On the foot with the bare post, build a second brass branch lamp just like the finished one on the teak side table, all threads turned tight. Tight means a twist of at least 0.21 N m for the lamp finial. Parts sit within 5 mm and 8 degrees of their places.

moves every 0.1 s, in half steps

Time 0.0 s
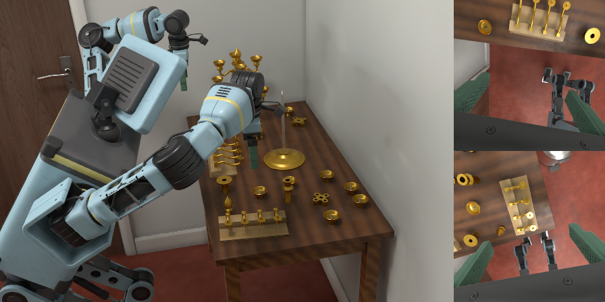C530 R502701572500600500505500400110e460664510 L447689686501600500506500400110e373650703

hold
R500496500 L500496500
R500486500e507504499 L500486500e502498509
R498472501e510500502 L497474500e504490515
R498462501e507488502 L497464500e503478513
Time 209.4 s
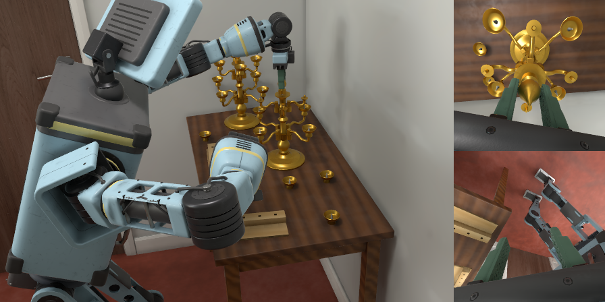C530 R480712521473595516439496421060e483648437 L533695683502600500526499596031e459661666

L500500500500610500500e498492501
L500500500500614500500
L500500500500614500500
L500500500500614500500
L500500500500614500500
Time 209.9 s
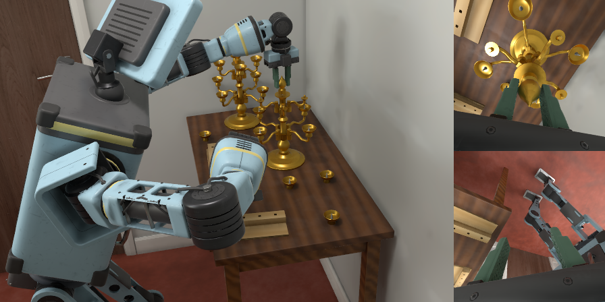C530 R480712521473595516439496421060e483648437 L533695683501600500597499525031e459660666

L500500500500614500500
L500500500500614500500e497492500
L500500500500616500500
L500500500500616500500
L500500500500614500500
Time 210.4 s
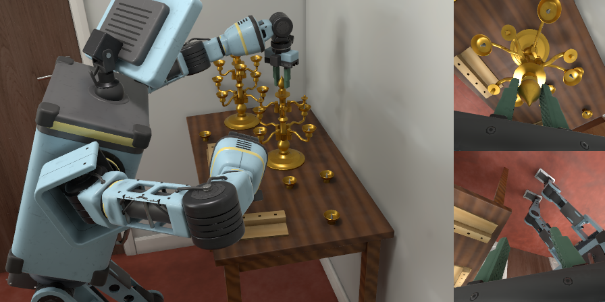C530 R480712521473595516439496421060e483648437 L533695683501600500569499428031e459659665

L500500500500614500500
L500500500500614500500
L501500502500614500500e496492501
L501500502500614500500
L501500502500614500500
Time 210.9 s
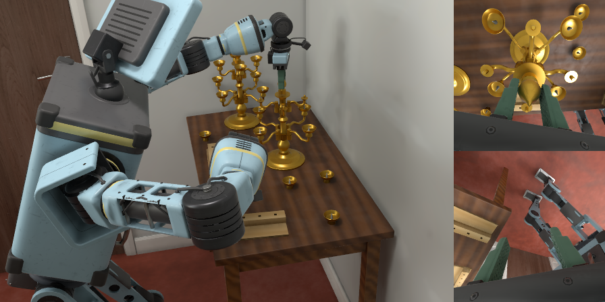C530 R480712521473595516439496421060e483648437 L533695683501600501472501404031e459658666

L501500502500614500500
L500500500500614500500
L501500502500614500500
L501500502500616500500
L501500502500616500500e496494501
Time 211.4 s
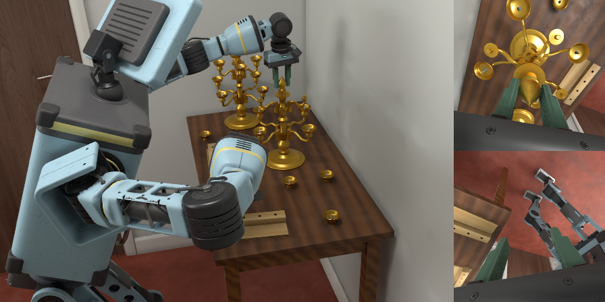C530 R480712521473595516439496421060e483648437 L533695683502600501403502478031e459659666

L501500502500614500500
L501500502500614500500
L501500502500614500500
L500500500500614500500
L500500500500614500500
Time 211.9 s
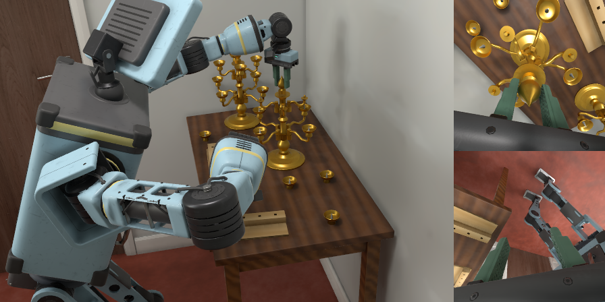C530 R480712521473595516439496421060e483648437 L533695683502600500432501574031e458658667

L500500500500606500500e498494501
L500500500500568500500
L501500502500526500500
hold
hold
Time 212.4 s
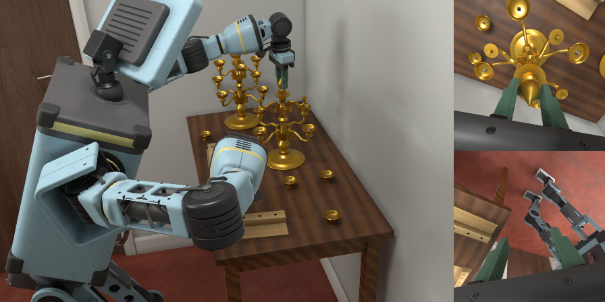C530 R480712521473595516439496421060e483648437 L533695683502600500468501595031e458658666

L500502500500500500510
L500502500500500500509
hold
hold
L500500500500492500500
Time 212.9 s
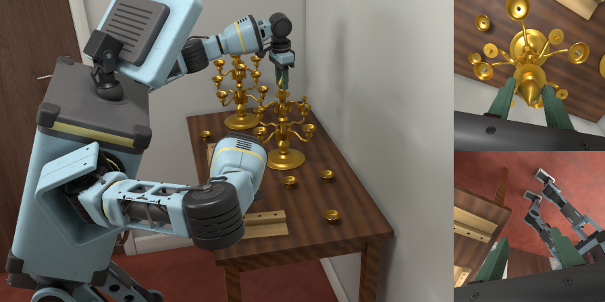C530 R480712521473595516439496421060e483648437 L533696683502600500467501594040e458658667

L500500500500452500500
L500500500500410500500
L500500500500392500500
L500500500500388500500e500494500
L500500500500386500500
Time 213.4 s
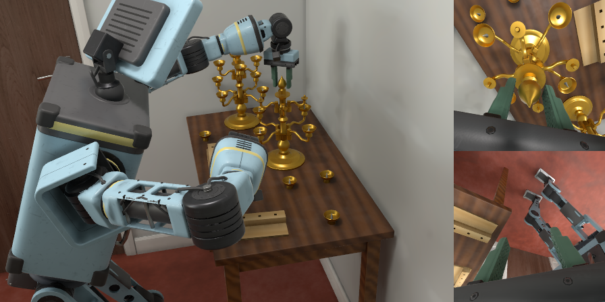C530 R480712521473595516439496421060e483648437 L533696683502600501407502538040e458658667

L498498501500386500500
L500502500498388501500
L500500500498386501500
L502500499500386500500
L500498500500386500500
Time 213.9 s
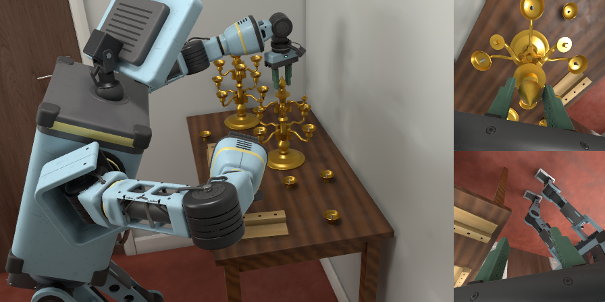C530 R480712521473595516439496421060e483648437 L533696683502600501421502438040e459659666

L499500498498388501500e502496499
L498500501498386501500
L500500500500388500500
L500500500500386500500
L500500500500386500500
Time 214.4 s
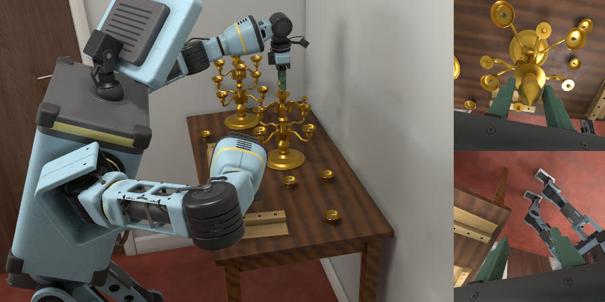C530 R480712521473595516439496421060e483648437 L533696683502600500504500400040e459659666

L500500500500388500500
L500500500500388500500e498498501
L500500500500386500500
L500500500500386500500
L500502500498386501500
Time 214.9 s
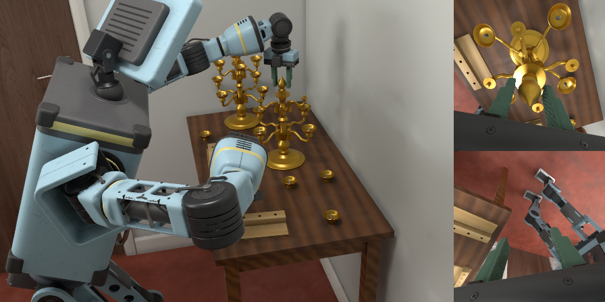C530 R480712521473595516439496421060e483648437 L533696683502600500593499463040e459660666

L500500500500388500500
L500500500500386500500e497498503
L500500500500386500500
L500498500500386500500
L500500500500388500500
